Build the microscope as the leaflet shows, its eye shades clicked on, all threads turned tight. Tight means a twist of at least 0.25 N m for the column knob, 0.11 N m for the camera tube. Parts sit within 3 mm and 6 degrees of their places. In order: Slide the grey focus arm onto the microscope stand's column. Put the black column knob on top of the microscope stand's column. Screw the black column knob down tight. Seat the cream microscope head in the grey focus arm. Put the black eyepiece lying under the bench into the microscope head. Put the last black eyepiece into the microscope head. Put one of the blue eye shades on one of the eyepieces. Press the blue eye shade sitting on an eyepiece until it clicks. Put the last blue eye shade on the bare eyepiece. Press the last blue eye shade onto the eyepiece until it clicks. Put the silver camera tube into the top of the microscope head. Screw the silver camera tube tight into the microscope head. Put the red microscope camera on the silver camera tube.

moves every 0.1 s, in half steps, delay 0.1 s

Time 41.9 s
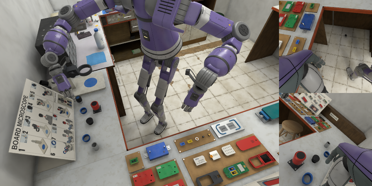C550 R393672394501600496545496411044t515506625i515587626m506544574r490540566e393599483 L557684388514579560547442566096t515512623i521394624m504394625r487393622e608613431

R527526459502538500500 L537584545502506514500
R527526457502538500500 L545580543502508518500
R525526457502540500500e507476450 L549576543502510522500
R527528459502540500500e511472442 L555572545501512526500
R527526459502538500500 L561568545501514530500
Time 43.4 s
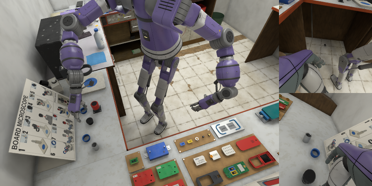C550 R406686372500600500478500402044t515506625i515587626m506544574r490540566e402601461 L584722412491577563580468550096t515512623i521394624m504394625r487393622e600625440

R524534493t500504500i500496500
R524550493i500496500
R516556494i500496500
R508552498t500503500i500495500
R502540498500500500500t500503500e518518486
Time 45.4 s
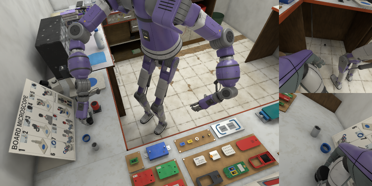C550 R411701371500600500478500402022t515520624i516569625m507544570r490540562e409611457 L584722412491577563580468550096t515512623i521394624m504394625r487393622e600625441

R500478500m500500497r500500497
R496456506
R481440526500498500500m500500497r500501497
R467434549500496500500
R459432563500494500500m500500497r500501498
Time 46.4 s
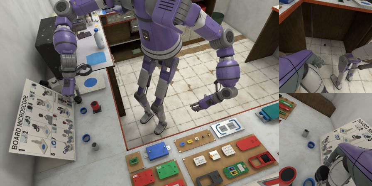C550 R395671395500600500485500401022t515520624i516569625m507545563r490542556e391588485 L584722412491577563580468550096t515512623i521394624m504394625r487393622e600625441

R452438571500494498500
R452440571502492500500e494448574
R452436571502492500500e500454576
R452436571500494500500e506470580
R452440575500492500500e510482582
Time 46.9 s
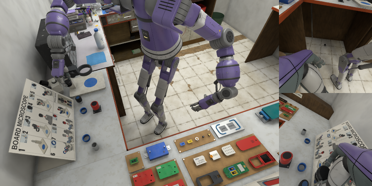C550 R382654414500600499491499400022t515520624i516569625m507545563r490542556e389576506 L584722412491577563580468550096t515512623i521394624m504394625r487393622e600625441

R452446579502490498500e514492580
R454450583502490498500e518500576
R456454583500488500500e522502572
R458466583502486500500
R462480575502488500500
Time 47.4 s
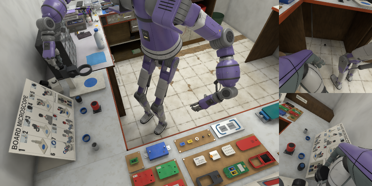C550 R370642436500600500502500400022t515520624i516569625m507545563r490542556e394576526 L584722412491577563580468550096t515512623i521394624m504394625r487393622e600625441

R477506546
R490526516500498500500
R498524500
hold
hold
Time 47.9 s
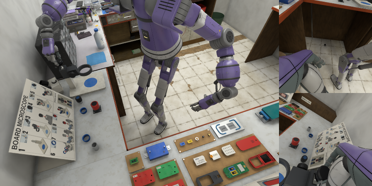C550 R367645442500600500505500400022t515520624i516569625m507545563r490542556e396578529 L584722412491577563580468550096t515512623i521394624m504394625r487393622e600625441

hold
R500504500502500500500
R498508500
R498512502
R500516502
R500518500
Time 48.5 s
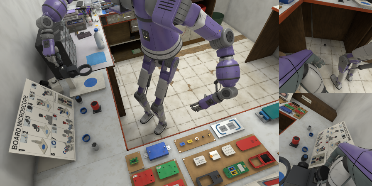C550 R367647442500600501505501400022t515520624i516569625m507545563r490542556e395578529 L584722412491577563580468550096t515512623i521394624m504394625r487393622e600625441

R500518500
R500514500
R500510502
R500506502
hold
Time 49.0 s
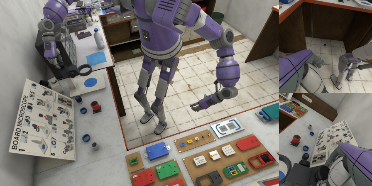C550 R367650442500600500505500400022t515520624i516569625m507545563r490542556e395579528 L584722412491577563580468550096t515512623i521394624m504394625r487393622e600625441

hold
R498504502502510498500
R498504502502528498500
R498504504502554500500
R496506508504572508500
R498506510506582512500
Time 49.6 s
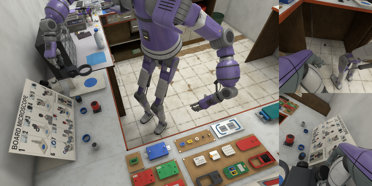C550 R367650442501600502477502403022t515520624i516569625m507545563r490542556e396578531 L584722412491577563580468550096t515512623i521394624m504394625r487393622e600625441

R498504508502600504500
R498504504494616496500
R498504502492610496500
R498504502496576500500
R500504502500534500500
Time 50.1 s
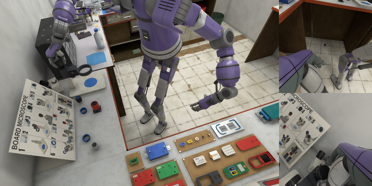C550 R367650443501600500410501457022t515521624i516569625m507545563r490542556e394579525 L584722412491577563580468550096t515512623i521394624m504394625r487393622e600625441

R500504502502510500500
hold
hold
R500500500500500500500
hold
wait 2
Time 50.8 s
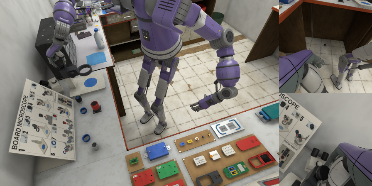C550 R367650443501600500407501464022t515520624i516569625m507545563r490542556e394579524 L584722412491577563580468550096t515512623i521394624m504394625r487393622e600625441

R500502502t501508499i501491498
R500504502t500501500i500498500
Rt500499500i500501500
R500504502500498502500t500499500i500501500
R500504502500476502500t500498500i500502500
R500502500500452500500t500497500i500502500
R500500500500440500500t500493500i500509500m500499503r500499503
R498498502498442502500t500491500i500512500m500499507r500499505
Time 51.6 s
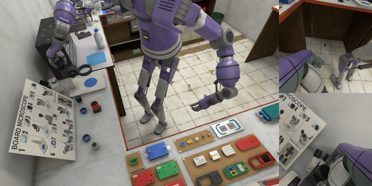C550 R367651443500600500418500443027t515517624i516573625m507545563r490542556e396580530 L584722412491577563580468550096t515512623i521394624m504394625r487393622e600625441

R494498518492464508500t500494500m500498507r500498508
R487500534486486514500m500500506
R493504544484498516500t500499500m500500505r500499505
R501506546482500518500
R511508544482500518500
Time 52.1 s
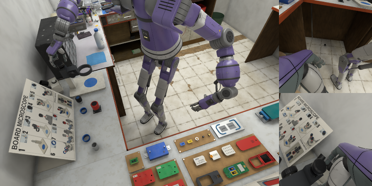C550 R365651450490599490433486427039t515509624i516584625m507543573r490540565e404582543 L584722412491577563580468550096t515512623i521394624m504394625r487393622e600625441

R519506536484500516500i499500500
R516504520490500508500
hold
hold
hold
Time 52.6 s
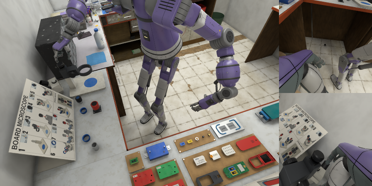C550 R367652456482596480435473429040t515509624i515584625m507543574r490540566e409582549 L584722412491577563580468550096t515512623i521394624m504394625r487393622e600625441

R508498490
R518498482500500502500
R528498491
R534500505
R540500501i502498500
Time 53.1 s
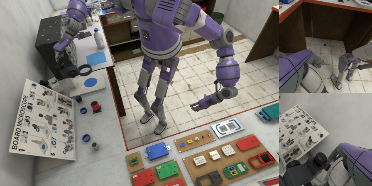C550 R371652454480596480435472430041t515509624i513586625m507543574r490540566e409582550 L584722412491577563580468550096t515512623i521394624m504394625r487393622e600625440

R540498487i503498500
R537500469i504499500
R525502457
R503502458i503507501
R489502464i501510501
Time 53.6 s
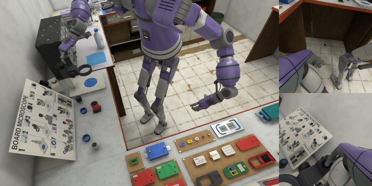C550 R379652449481596480435472429036t515509624i516576625m507543574r490540566e405583545 L584722412491577563580468550096t515512623i521394624m504394625r487393622e600625441

R475502473i500512501
R464500483500500500500i499510500
R460500497i499507499
R460500511i499505499
R472500523i498501499
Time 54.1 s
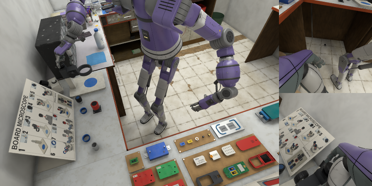C550 R372652444481596480435472429042t515509624i517589625m507543574r490540566e402583541 L584722412491577563580468550096t515512623i521394624m504394625r487393622e600625441

R481500532i498499500
R495500534i498496500
R509500534i498494500
R523500526i499493501
R534500519i500491501
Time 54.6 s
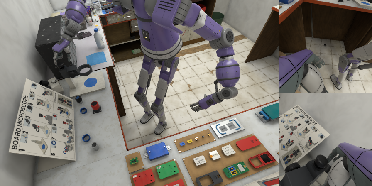C550 R369652453481596480435472429043t515509624i513591624m507543574r490540566e408582548 L584722412491577563580468550096t515512623i521394624m504394625r487393622e600625441

R540500503i502490501
R542500487i503490501
R539502469i504493500
R527504457i503499500
R505502458i502503500
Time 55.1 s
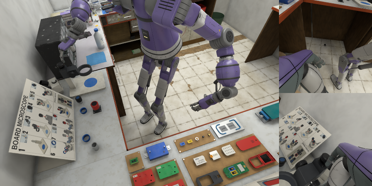C550 R378652452481596480435472430036t515509624i515576625m507543574r490540566e407582547 L584722412491577563580468550096t515512623i521394624m504394625r487393622e600625441

R491502464i501507501
R475500471i500509501
R464500481i499510500
R460498495i498511500
R458500511i498510499
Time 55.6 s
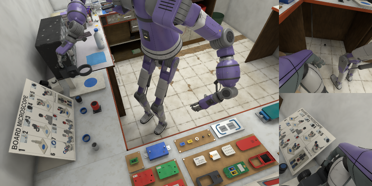C550 R374652444482596480436473428038t515509624i518582626m507543574r490540566e402583541 L584722412491577563580468550096t515512623i521394624m504394625r487393622e600625441

R467500525
R481500534i497501499
R495500536i497498500
R509500534i498496500
R523500526i499494501
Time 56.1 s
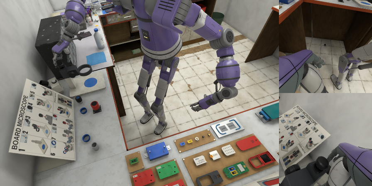C550 R369652451481596480435472429043t515509624i514592625m507543574r490540566e407582547 L584722412491577563580468550096t515512623i521394624m504394625r487393622e600625441

R532500517i501492501
R538500503i502491501
R540500487i503491501
R539502469i503493500
R531504455i503497500
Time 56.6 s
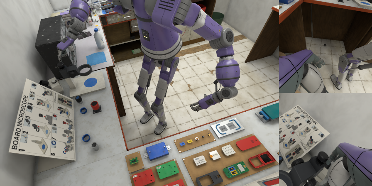C550 R376652455480596480434472431037t515509624i513580625m507543574r490540566e408582549 L584722413491577563580468550096t515512623i521394624m504394625r487393622e600625441

R507502456i503503500
R489500460i502506501
R475500469i501509501e475498467
R464500481i499510501e482492478
R458498495i499510500
